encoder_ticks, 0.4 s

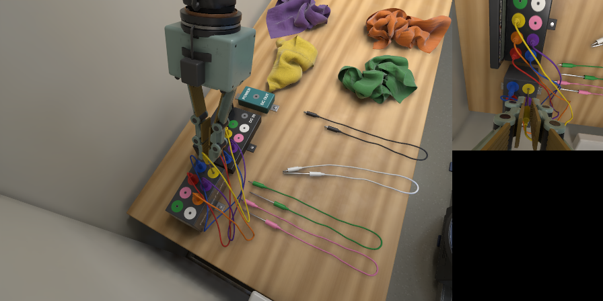R joints -13 63 55 -153 -61 90, 1034 378 167, -1 41 -91, -100 -1 1, 10. Torso joints 183. Base. Camera 825 552 615, 34 -36 -87, -87 -47 -14
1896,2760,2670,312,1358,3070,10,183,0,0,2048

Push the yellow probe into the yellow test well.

1896,2768,2674,314,1369,3064,25,183,0,0,2048
